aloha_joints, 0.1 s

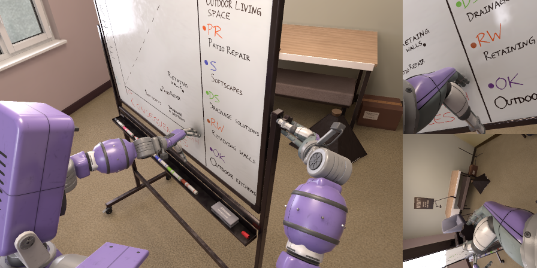R joints 81 80 -18 75 107 -63 95, 540 -499 1364, 66 74 10, 63 -49 -60, 36, tips 11 21 124, 22 73 125, 3 72 125, -12 68 122. L joints 107 1 -96 47 -134 16 -116, 730 -151 1075, 38 -46 -80, -79 28 -54, 96, tips 15 12 123, 21 -106 124, 4 -106 125, -13 -107 122. Torso joints 467. Camera -179 -448 1839, 78 21 -59, 23 -97 -4
[1.869, 0.011, -1.674, 0.819, -2.343, 0.279, -2.032, 1.00, 0.015, 0.012, 0.123, 0.021, -0.106, 0.124, 0.004, -0.106, 0.125, -0.013, -0.107, 0.122, 1.406, 1.393, -0.311, 1.306, 1.865, -1.092, 1.658, 0.38, 0.011, 0.021, 0.124, 0.022, 0.073, 0.125, 0.003, 0.072, 0.125, -0.012, 0.068, 0.122, 0.467]

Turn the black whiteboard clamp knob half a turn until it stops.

[1.871, 0.003, -1.683, 0.804, -2.325, 0.271, -2.042, 1.00, 0.015, 0.012, 0.123, 0.021, -0.107, 0.124, 0.004, -0.106, 0.125, -0.013, -0.107, 0.122, 1.698, 1.273, -0.415, 1.167, 1.710, -1.421, 2.021, 0.22, 0.026, 0.066, 0.104, 0.020, 0.049, 0.118, 0.005, 0.057, 0.120, -0.012, 0.068, 0.122, 0.467]
